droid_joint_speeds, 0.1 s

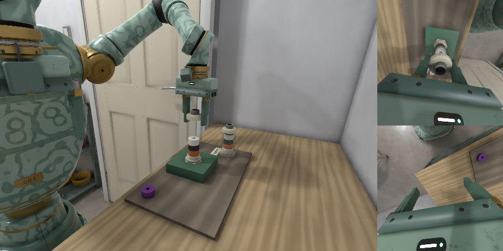R joints 127 15 -99 105 -96 99 -124, 412 -10 221, 0 0 -100, 0 100 0, 110. L joints -7 132 7 119 141 -71 147, 417 364 174, 0 -1 -100, -99 -13 0, 47. Torso joints 263. Base. Camera 748 -65 339, -60 73 -32, 77 64 2

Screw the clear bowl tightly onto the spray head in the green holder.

[0.00, 0.00, 0.00, 0.00, 0.00, 0.00, 0.00, 0.00, -0.26, -0.03, -0.04, 0.01, -0.30, 0.30, 0.13, 0.65, -0.001, 0.000, 0.000, 0.00]
